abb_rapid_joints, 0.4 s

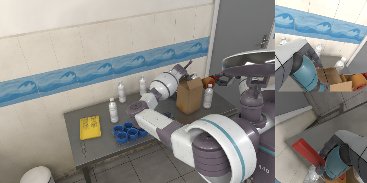R joints 38 32 30 72 51 -80 124, 769 -693 1002, 93 36 -8, -5 -8 -100, 16, tips 20 39 153, 29 74 153, 5 76 153. L joints 84 6 -76 79 40 -49 96, 780 -348 1122, 1 -71 -71, -100 -1 0, 42, tips 21 -15 153, 22 -100 155, 9 -54 93. Torso joints 546. Base. Camera -288 642 1942, 74 -39 -55, -50 -86 -5
T_ROB_R: MoveAbsJ [38.1,31.9,29.8,71.5,51.0,-80.4,124.0], vmax, fine, tool0;
T_ROB_R: g_MoveTo 15.7;
T_ROB_R: Set_thumb [19.5,39.1,152.8];
T_ROB_R: Set_index [28.6,74.3,153.4];
T_ROB_R: Set_middle [5.4,76.2,153.5];
T_ROB_L: MoveAbsJ [84.0,5.8,-76.5,79.4,39.8,-49.2,95.9], vmax, fine, tool0;
T_ROB_L: g_MoveTo 41.5;
T_ROB_L: Set_thumb [21.5,-15.3,153.3];
T_ROB_L: Set_index [21.6,-100.1,155.1];
T_ROB_L: Set_middle [8.5,-54.3,93.4];
Set_torso [546.0];
Set_base [0.0,0.0,0.0];

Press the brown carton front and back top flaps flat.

T_ROB_R: MoveAbsJ [38.2,31.9,30.0,71.5,51.3,-80.7,124.1], vmax, fine, tool0;
T_ROB_R: g_MoveTo 0.6;
T_ROB_R: Set_thumb [31.2,75.4,138.0];
T_ROB_R: Set_index [29.5,53.3,145.1];
T_ROB_R: Set_middle [6.3,63.5,148.3];
T_ROB_L: MoveAbsJ [81.6,5.1,-76.9,77.9,38.0,-47.1,95.2], vmax, fine, tool0;
T_ROB_L: g_MoveTo 26.2;
T_ROB_L: Set_thumb [22.0,-22.7,152.8];
T_ROB_L: Set_index [22.1,-92.4,154.6];
T_ROB_L: Set_middle [8.5,-54.3,91.4];
